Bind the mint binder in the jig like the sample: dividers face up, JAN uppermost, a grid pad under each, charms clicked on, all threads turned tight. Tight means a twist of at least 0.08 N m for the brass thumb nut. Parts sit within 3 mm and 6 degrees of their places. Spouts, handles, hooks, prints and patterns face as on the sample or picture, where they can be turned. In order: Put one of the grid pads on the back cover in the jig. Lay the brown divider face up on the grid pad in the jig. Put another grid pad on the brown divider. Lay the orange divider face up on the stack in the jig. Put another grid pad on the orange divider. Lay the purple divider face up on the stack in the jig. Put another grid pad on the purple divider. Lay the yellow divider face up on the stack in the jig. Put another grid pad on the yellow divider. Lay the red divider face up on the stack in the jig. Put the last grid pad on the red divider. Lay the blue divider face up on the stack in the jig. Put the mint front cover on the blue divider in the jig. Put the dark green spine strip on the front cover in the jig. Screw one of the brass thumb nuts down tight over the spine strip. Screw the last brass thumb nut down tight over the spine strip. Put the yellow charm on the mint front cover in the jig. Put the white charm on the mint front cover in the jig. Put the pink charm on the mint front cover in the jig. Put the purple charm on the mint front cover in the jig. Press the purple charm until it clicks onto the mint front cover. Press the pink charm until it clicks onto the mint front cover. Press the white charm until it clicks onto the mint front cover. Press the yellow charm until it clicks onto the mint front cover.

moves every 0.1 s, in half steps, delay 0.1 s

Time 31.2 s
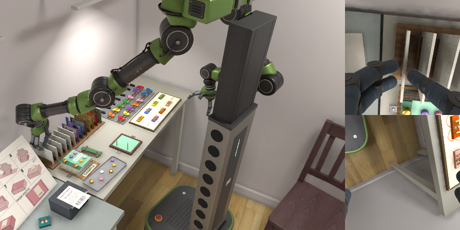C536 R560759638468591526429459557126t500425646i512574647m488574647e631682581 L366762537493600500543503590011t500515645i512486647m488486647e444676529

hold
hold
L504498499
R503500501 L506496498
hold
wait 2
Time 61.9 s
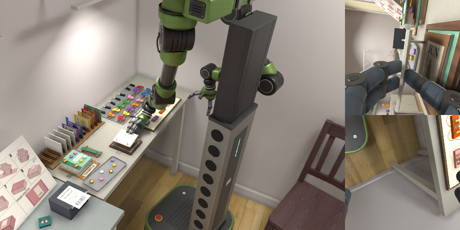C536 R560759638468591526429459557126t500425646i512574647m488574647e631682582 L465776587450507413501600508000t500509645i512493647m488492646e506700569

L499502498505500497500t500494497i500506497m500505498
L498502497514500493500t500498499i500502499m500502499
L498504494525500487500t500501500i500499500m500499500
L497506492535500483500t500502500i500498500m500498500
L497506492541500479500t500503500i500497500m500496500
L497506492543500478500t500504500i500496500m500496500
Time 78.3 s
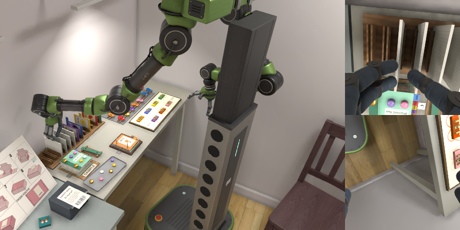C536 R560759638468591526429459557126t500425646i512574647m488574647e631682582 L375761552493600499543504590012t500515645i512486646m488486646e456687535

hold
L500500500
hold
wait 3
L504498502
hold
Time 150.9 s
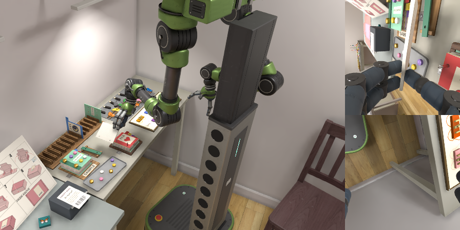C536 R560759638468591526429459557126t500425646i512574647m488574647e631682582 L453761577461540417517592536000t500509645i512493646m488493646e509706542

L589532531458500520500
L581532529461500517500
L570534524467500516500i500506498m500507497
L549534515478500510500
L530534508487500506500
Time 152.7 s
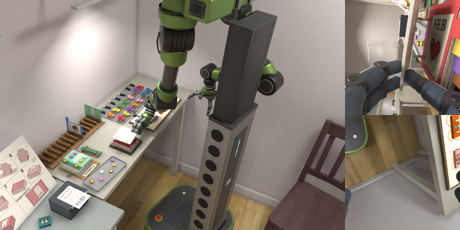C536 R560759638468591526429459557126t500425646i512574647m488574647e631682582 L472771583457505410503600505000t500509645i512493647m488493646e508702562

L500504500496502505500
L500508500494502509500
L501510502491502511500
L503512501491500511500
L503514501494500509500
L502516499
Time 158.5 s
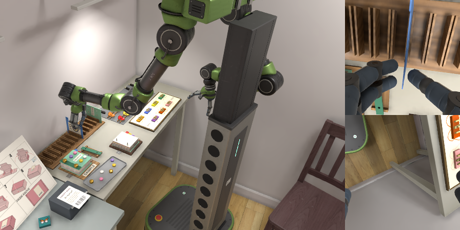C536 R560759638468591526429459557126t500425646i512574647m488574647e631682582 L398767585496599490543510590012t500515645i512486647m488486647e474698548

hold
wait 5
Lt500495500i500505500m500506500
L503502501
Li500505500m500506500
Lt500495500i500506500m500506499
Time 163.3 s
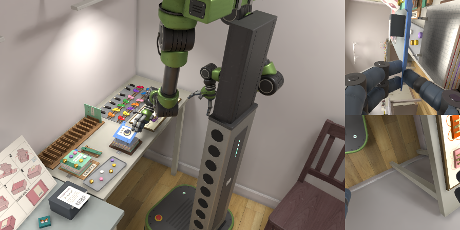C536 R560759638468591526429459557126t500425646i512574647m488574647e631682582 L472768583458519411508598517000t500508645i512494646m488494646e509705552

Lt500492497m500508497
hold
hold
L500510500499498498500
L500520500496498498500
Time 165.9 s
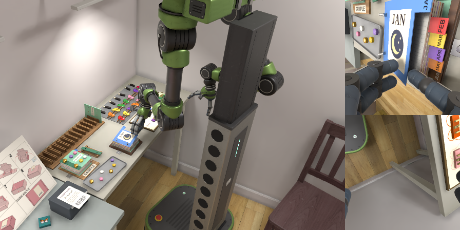C536 R560759638468591526429459557126t500425646i512574647m488574647e631682582 L473772585470571436531571564012t500515645i512486647m488486647e515706530

L425454547537500484500
L399466558533502487500
L383474566529502490500
L375478569528502491500
L374480570526500489500
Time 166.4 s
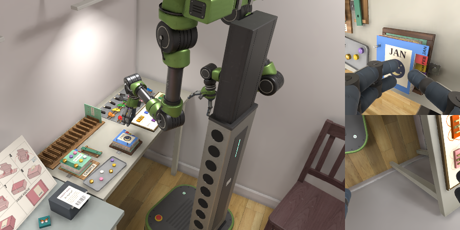C536 R560759638468591526429459557126t500425646i512574647m488574647e631682582 L456764596479589459538546580012t500515645i512486647m488486647e510706538

L375480569525500490500
L375480569526500492500
L377478568528502491500
L377478568528502491500
L378480567528500491500
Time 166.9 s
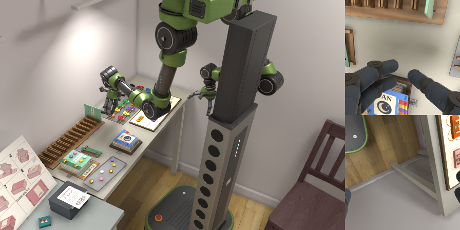C536 R560759638468591526429459557126t500425646i512574647m488574647e631682582 L431760612487596476541528587012t500515645i512486647m488486647e492703553

L389482562526500492500
L404486551522500492500
L431498538517500496500
L457510522511500498500
L481514511
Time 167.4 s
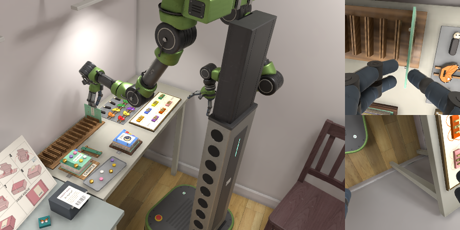C536 R560759638468591526429459557126t500425646i512574647m488574647e631682582 L412758623492599490543513590012t500515645i512486647m488486647e477696561

hold
hold
hold
hold
hold
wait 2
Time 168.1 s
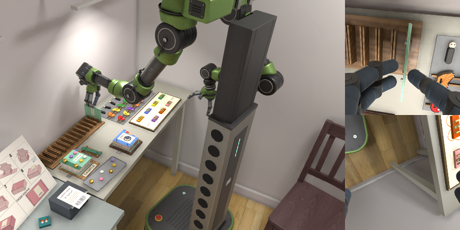C536 R560759638468591526429459557126t500425646i512574647m488574647e631682582 L409760625493599492543511590012t500515645i512486647m488486647e475694562

hold
L503510498
L504522499
L503530501
L503528501
L502520499
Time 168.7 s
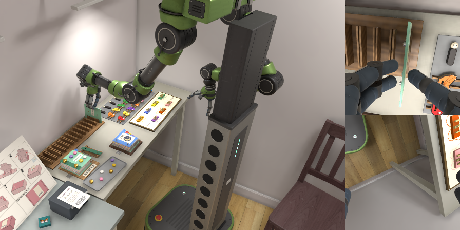C536 R560759638468591526429459557126t500425646i512574647m488574647e631682582 L409764625493599492543511590012t500515645i512486647m488486647e475694563

hold
hold
hold
hold
L500500500t500495500i500505500m500506500
L500502500
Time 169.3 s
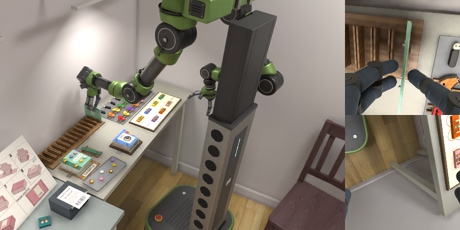C536 R560759638468591526429459557126t500425646i512574647m488574647e631682582 L409766625493599492543511590012t500515645i512486647m488486647e475694563

L500502500i500505500
Lt500495500i500505500m500506500
Lt500495500i500505500m500505500
Lt500499500i500501500m500501500
L502498499t500496498i500503498m500504498
L502494499t500492495i500506496m500507496
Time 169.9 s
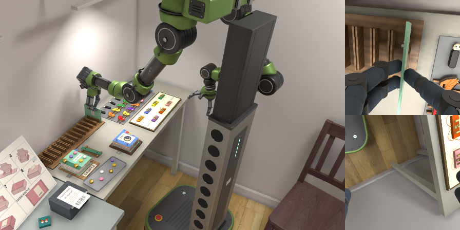C536 R560759638468591526429459557126t500425646i512574647m488574647e631682582 L409766625493599492543511590000t500510646i512492647m488492647e474694563

L502478499t500490495i500508496m500509496
L504456499498500501500m500508496
L519436496492500503500t500490496i500508497m500509496
L540424494486500507500
L572436492475500513500
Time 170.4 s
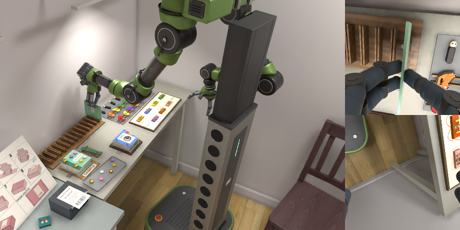C536 R560759638468591526429459557126t500425646i512574647m488574647e631682582 L411758625491599489543514589000t500508645i512493646m488493647e477695562

L594456488464500518500
L610476487456500521500
L612486483453498520500
L606496478453498520500
L596502470453500520500
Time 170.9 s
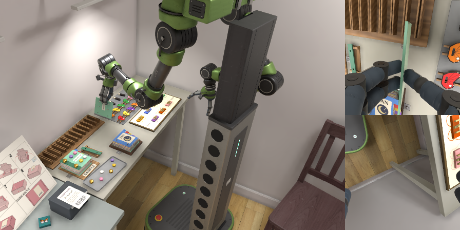C536 R560759638468591526429459557126t500425646i512574647m488574647e631682582 L430752622479591465539541582000t500508645i512493646m488493647e489700561

L586510460454500522500
L576518452454500522500
L567524446454500522500
L561528441452500521500
L557530439452500521500
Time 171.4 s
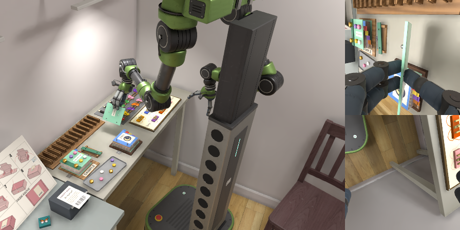C536 R560759638468591526429459557126t500425646i512574647m488574647e631682582 L446755612466571438530571564000t500508645i512493646m488493647e499702560

L556532437453500520500
L556532437454500522500
L555532435454500522500
L555532435454500522500
L553534436456500521500
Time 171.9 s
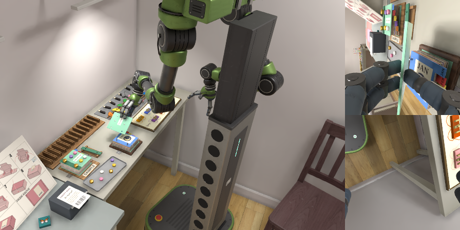C536 R560759638468591526429459557126t500425646i512574647m488574647e631682582 L457761599457540419517591536000t500508645i512493646m488493647e504703558

L550534441459500518500
L542534449464500518500
L530536462474500511500
L519536475483500507500
L508528487
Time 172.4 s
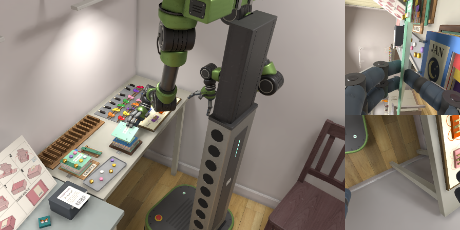C536 R560759638468591526429459557126t500425646i512574647m488574647e631682582 L465768588454512412505599510000t500508645i512493646m488493647e507703561

L505516494
hold
hold
hold
L500506500497500502500
L501512502492500503500
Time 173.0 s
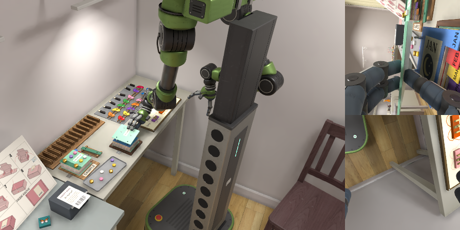C536 R560759638468591526429459557126t500425646i512574647m488574647e631682582 L466770587454510412505599509000t500508645i512493646m488493647e506702563

L501516502
L501518502
L500516500
L499512498502500499500
hold
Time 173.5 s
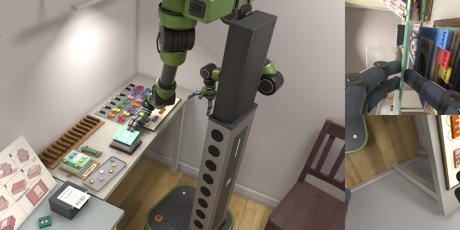C536 R560759638468591525429459557126t500425646i512574647m488574647e631682582 L466773588454506412503600505000t500508645i512493646m488493647e505700569

hold
hold
L502500499
hold
hold
L501500497508500497500t500495498i500504498m500504498
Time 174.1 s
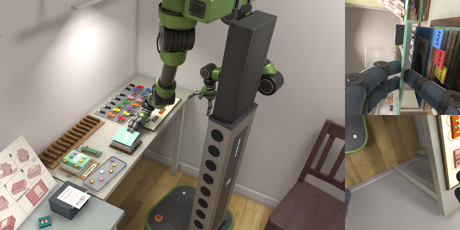C536 R560759638468591526429459557126t500425646i512574647m488574647e631682582 L466774587454507412504600506000t500508645i512493646m488493647e505700568

L501498497513500494500t500499500i500501500m500501500
L499498496524500489500t500502500i500498500m500498500
L498496494533500484500t500503500i500497500m500497500
L497496492539500483500t500504500i500496500m500496500
L497494492544500482500t500505500i500495500m500495500
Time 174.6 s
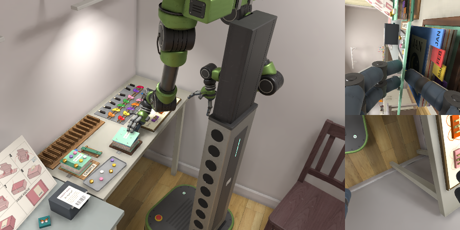C536 R560759638468591525429459557126t500425646i512574647m488574647e631682582 L466774587455523414511597520003t500511645i512491646m488491647e507703560

L497494492544500482500
L497494492544498482500
L502494499542500480500
L505494507542500480500i500499500
L509492516542500480500
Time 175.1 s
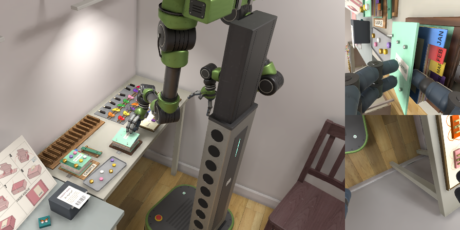C536 R560759638468591526429459557126t500425646i512574647m488574647e631682582 L466774587461554426524584549012t500516645i512487646m488487647e510706542

L510486522541500482500
L510472518537500484500
L505458511534500486500
L502458503526500489500t500499500
L500466500519500492500
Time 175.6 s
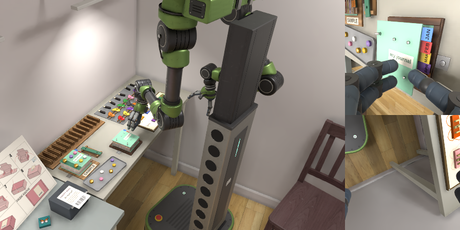C536 R560759638468591526429459557126t500425646i512574647m488574647e631682582 L468769591470578445533563570012t500516645i512486647m488487647e514706531

L500478500
hold
hold
hold
hold
hold
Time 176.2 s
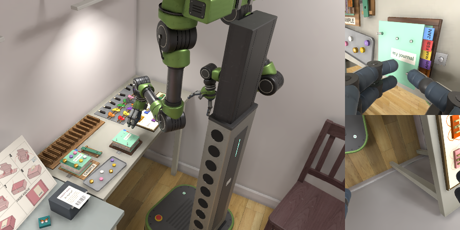C536 R560759638468591526429459557126t500425646i512574647m488574647e631682582 L468766591471581448535559573012t500515645i512486647m488487647e515706529

hold
L499502498
hold
hold
L500500500
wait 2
R500494500 L500496500
R500482500e500482500 L500482500e500482500
R500464500e500464500 L500464500e500464500
